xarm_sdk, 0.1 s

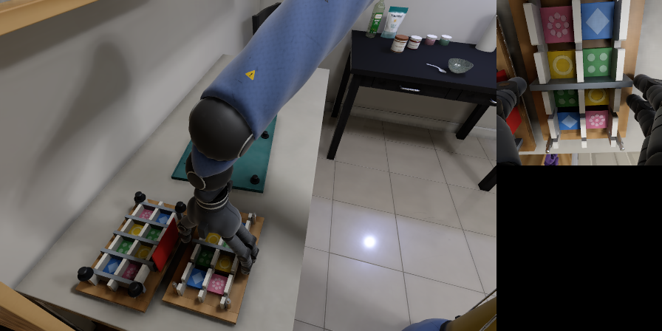R 387 -870 53, 1 0 -100, -25 97 -1, 141, tips 0 -83 176, 15 81 178, -15 81 178. Base. Camera 598 -643 623, -58 -41 -70, -60 80 3
arm.set_servo_cartesian([387.4, -870.3, 53.2, -179.6, 0.6, -165.3])
arm.set_gripper_position(788)
arm.move_thumb(0.0, -82.8, 176.4)
arm.move_index(15.2, 81.2, 178.3)
arm.move_middle(-15.2, 80.7, 178.0)
base.move(0.0, 0.0, 0.0)

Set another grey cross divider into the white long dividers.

arm.set_servo_cartesian([386.8, -870.6, 59.7, -179.7, 0.6, -165.3])
arm.set_gripper_position(785)
arm.move_thumb(0.0, -82.7, 176.5)
arm.move_index(15.2, 81.1, 178.4)
arm.move_middle(-15.2, 80.2, 178.1)
base.move(0.0, -0.1, 0.0)
